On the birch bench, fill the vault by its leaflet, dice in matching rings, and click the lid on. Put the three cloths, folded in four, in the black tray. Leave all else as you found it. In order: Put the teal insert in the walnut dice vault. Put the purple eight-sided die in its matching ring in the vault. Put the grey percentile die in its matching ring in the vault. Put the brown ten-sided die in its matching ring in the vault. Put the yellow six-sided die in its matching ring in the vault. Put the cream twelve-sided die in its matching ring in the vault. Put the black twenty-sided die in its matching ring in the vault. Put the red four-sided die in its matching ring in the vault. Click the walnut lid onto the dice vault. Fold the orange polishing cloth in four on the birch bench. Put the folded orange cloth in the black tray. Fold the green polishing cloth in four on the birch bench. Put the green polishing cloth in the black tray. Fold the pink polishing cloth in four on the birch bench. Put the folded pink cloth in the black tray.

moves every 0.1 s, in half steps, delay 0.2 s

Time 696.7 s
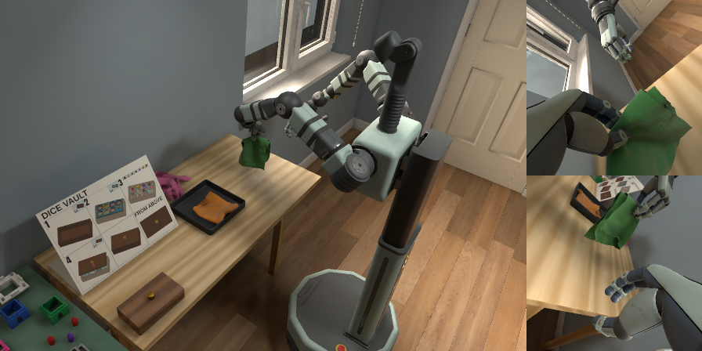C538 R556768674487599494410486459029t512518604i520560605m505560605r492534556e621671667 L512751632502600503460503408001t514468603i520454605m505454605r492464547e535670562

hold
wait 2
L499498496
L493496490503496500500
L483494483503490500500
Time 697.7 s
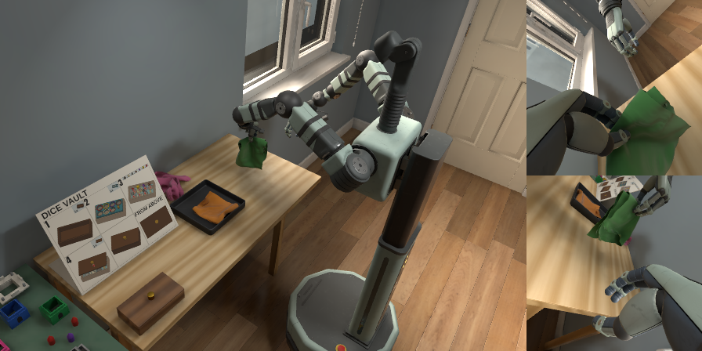C538 R556768674487599494410486459029t512518604i520560605m505560605r492534556e621671667 L507750628502600504468504405001t514468603i520454605m505454605r492464547e535668560

L465488468503480500500
L465488468503478500500
L465488468500478500500
L465490468500480500500
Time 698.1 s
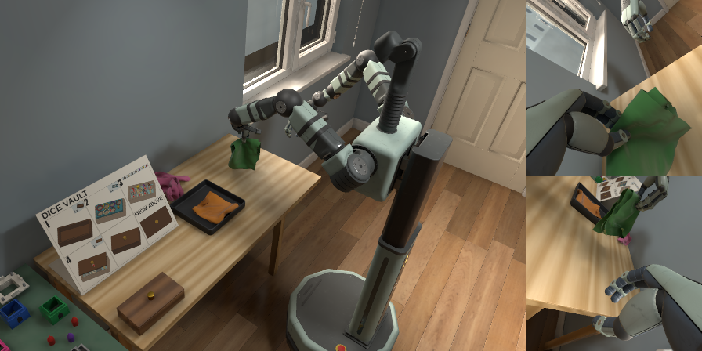C538 R556768674487599494410486459029t512518604i520560605m505560605r492534556e621671667 L500748622501600505483505402001t513468603i520454605m505454605r492464547e534665556

L465490468500480500500
L464488469503480500500
L467488470501480502500
L468492469500478500500
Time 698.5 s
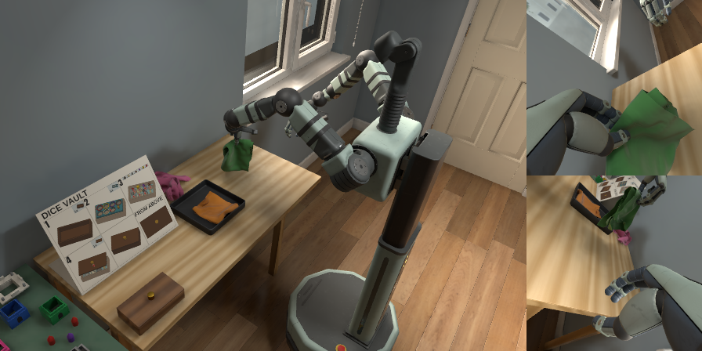C538 R556768674487599494410486459029t512518604i520560605m505560605r492534556e621671667 L492746616500600505498505400001t513468603i520454605m505454605r492464547e533662552

L469494470500478500500
L470496472500480500500
L472500473500480500500
L472500473500480500500
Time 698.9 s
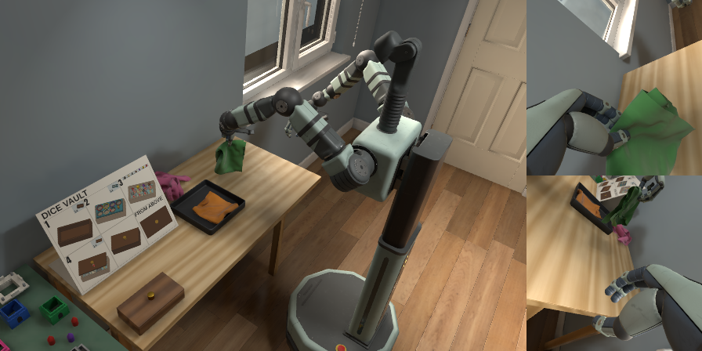C538 R556768674487599494410486459029t512518604i520560605m505560605r492534556e621671667 L485745610499600505514506401001t513467603i520454605m505454605r492464547e533660549

L473500472500480500500
L473498472501480502500
L473498472501478502500
L473500472500478500500
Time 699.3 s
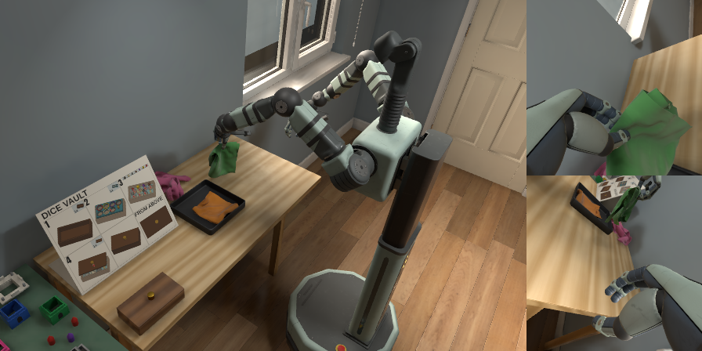C538 R556768674487599494410486459029t512518604i520560605m505560605r492534556e621671667 L478745605499600505528505404001t513467603i520454605m505454605r492464547e532659547

L473500472500480500500
L473500472500480500500
L473500472500480500500
L472500473500480500500
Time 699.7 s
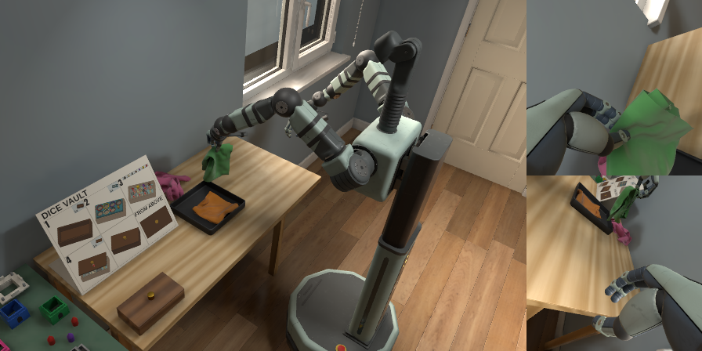C538 R556768674487599494410486459029t512518604i520560605m505560605r492534556e621671667 L472745600497600505543506410001t513467603i520454605m505454605r492464547e532658545

L472500473500478500500
L474500474500478500500
L474500474500480500500
L473498472501480502500
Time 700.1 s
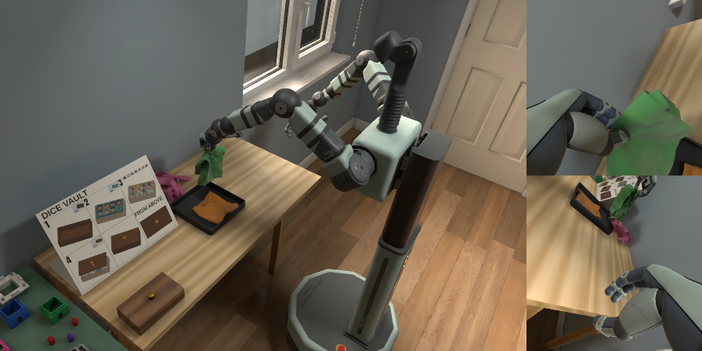C538 R556768674487599494410486459029t512518604i520560605m505560605r492534556e621671667 L466745594497600504556505418001t513467603i520454605m505454605r492464547e531658543

L473500472501480502500
L473500472500480500500
L474502474500480500500
L476506476500478500500
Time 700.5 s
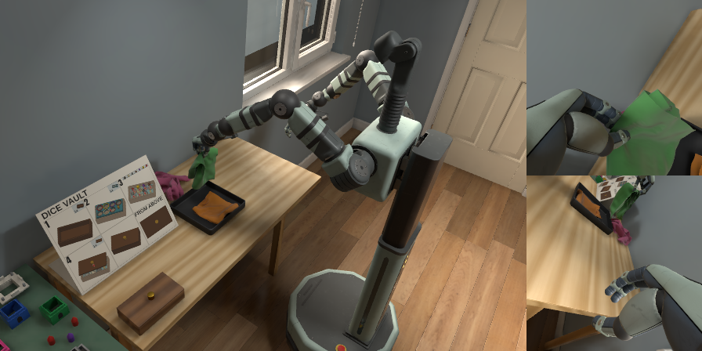C538 R556768674487599494410486459029t512518604i520560605m505560605r492534556e621671667 L460746589496600504568506427001t513467603i520454605m505454605r492464547e530659542

L478516479500480500500
L480526482500482500500
L488530486500486500500
L494524492501490502500
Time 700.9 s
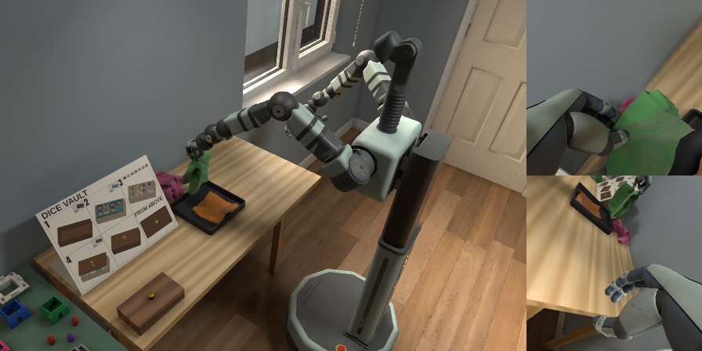C538 R556768674487599494410486459029t512518604i520560605m505560605r492534556e621671667 L455748585496600504578505438001t513467603i520454605m505454605r492464547e529660542

L499514496
hold
hold
hold
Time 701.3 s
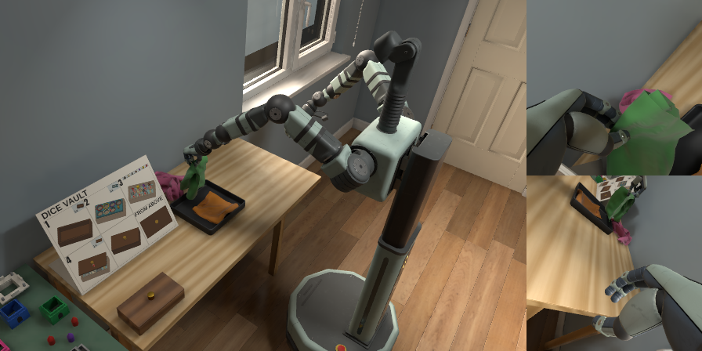C538 R556768674488599494410486459029t512518604i520560605m505560605r492534556e621671667 L453753583495600504582506442001t513467603i520454605m505454605r492464547e527663543

hold
hold
hold
L502498499
hold
hold
L502498499
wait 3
L502506499
L500512500
L500520500499500498500
L500524500
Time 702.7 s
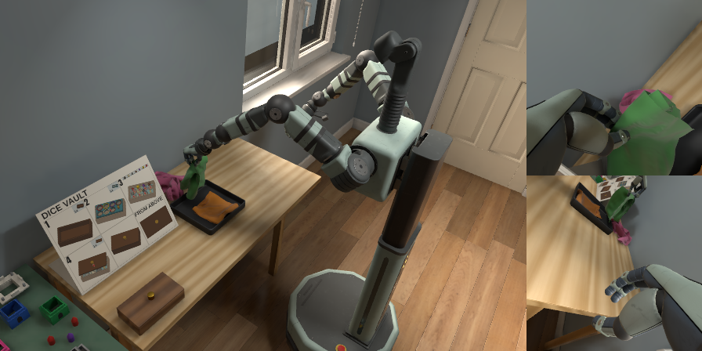C538 R556768674487599494410486459029t512518604i520560605m505560605r492534556e621671667 L453753584495600504581506442001t513467603i520454605m505454605r492464547e527664543

L503524498
L507522493
L514520488
L520518486
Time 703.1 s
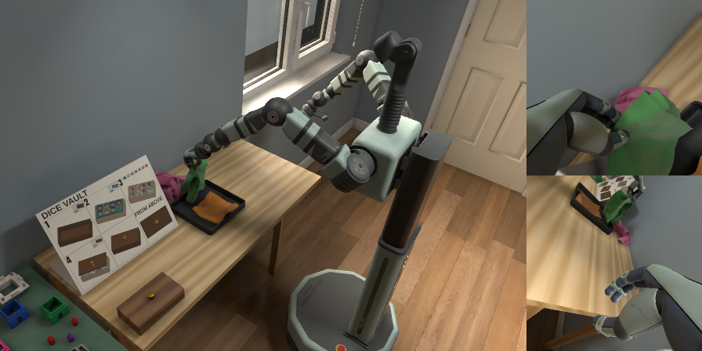C538 R556768674487599494410486459029t512518604i520560605m505560605r492534556e621671667 L453758584496600503581505442001t513467603i520454605m505454605r492464547e525667544

L520514486
L521514485
L520514483
L520514483
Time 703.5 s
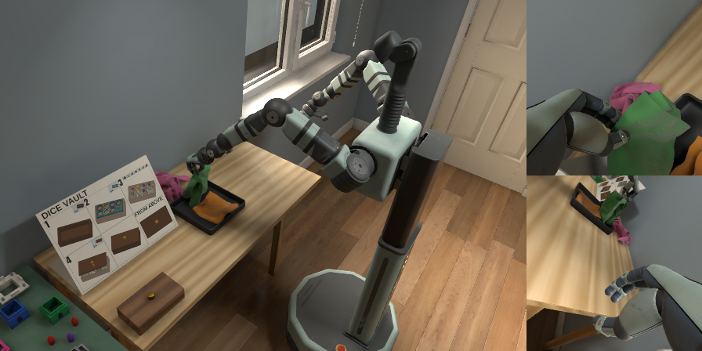C538 R556768674487599494410486459029t512518604i520560605m505560605r492534556e621671667 L456762582496600503582505442001t513467603i520454605m505454605r492464547e525667544

L520514483
L520514483
L520514483
L521514485
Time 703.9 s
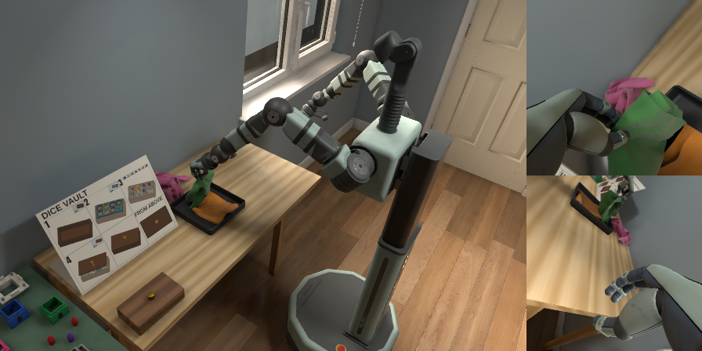C538 R556768674487599494410486459029t512518604i520560605m505560605r492534556e621671667 L460766579496600503582505442001t513467603i520454605m505454605r492464547e525666544

L521516485
L521516485
L518518485
L517520486
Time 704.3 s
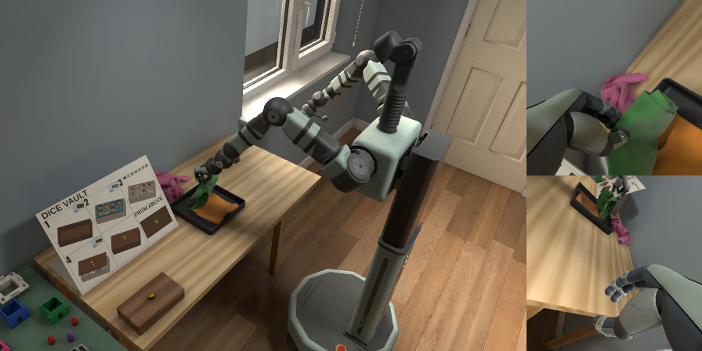C538 R556768674487599494410486459029t512518604i520560605m505560605r492534556e621671667 L464769576496600503582505442001t513467603i520454605m505454605r492464547e525666543

L517520486
L518520487501500502500
L518520487
L518518487
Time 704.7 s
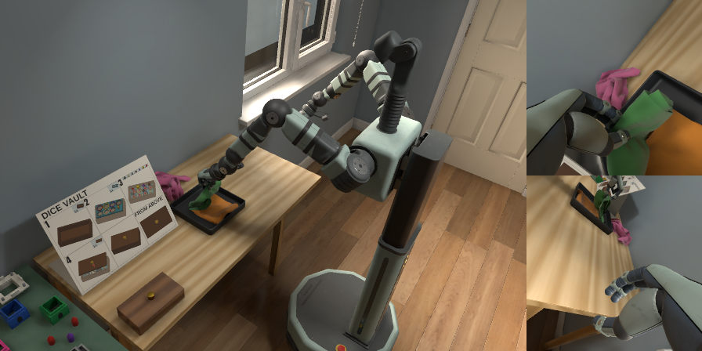C538 R556768674487599494410486459029t512518604i520560605m505560605r492534556e621671667 L468773573496600503582505442001t513467603i520454605m505454605r492464547e524667543

L515514490
L511510492501500502500
L507506495
hold
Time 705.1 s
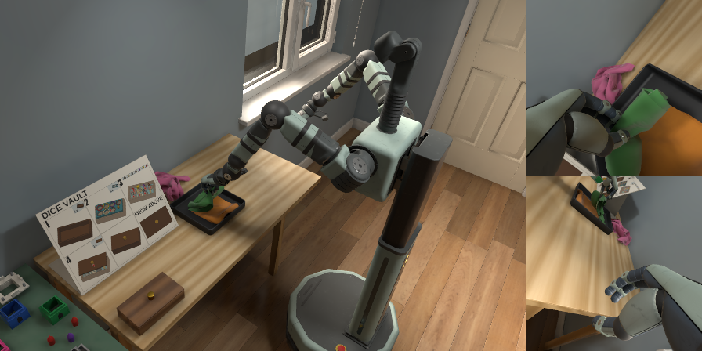C538 R556768674487599494410486459029t512518604i520560605m505560605r492534556e621671667 L471777571495600503581506442001t513467603i520454605m505454605r492464547e524669542

hold
hold
L504500495
L507504493
L512510489
